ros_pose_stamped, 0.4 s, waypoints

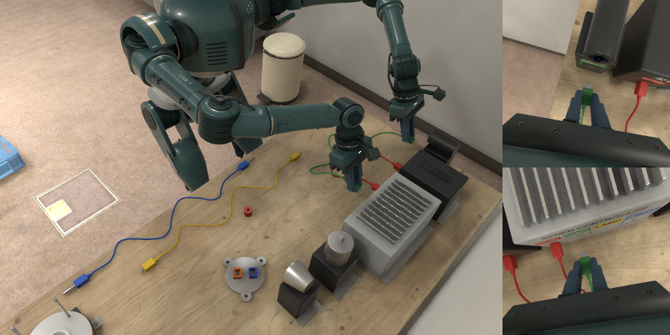R 584 2 848, 35 0 -94, -5 -100 -2, 17. L 582 267 846, 38 1 -93, 4 -100 1, 17. Base. Camera 852 -657 1653, -46 47 -75, 70 72 2
right_pose: {position: {x: 0.5835, y: 0.0022, z: 0.8481}, orientation: {x: -0.984, y: 0.026, z: -0.178, w: 0.005}}
right_gripper: {position: 0.0168}
left_pose: {position: {x: 0.5819, y: 0.2674, z: 0.8459}, orientation: {x: 0.981, y: 0.022, z: 0.192, w: 0.000}}
left_gripper: {position: 0.0168}
base: {forward: 0.0000, left: 0.0000, turn_left: 0.000}

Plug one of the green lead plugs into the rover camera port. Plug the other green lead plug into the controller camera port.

right_pose: {position: {x: 0.5976, y: 0.0058, z: 0.8333}, orientation: {x: -0.984, y: 0.005, z: -0.180, w: 0.009}}
right_gripper: {position: 0.0000}
left_pose: {position: {x: 0.5960, y: 0.2661, z: 0.8359}, orientation: {x: 0.981, y: 0.002, z: 0.195, w: 0.002}}
left_gripper: {position: 0.0000}
base: {forward: 0.0001, left: 0.0000, turn_left: 0.000}
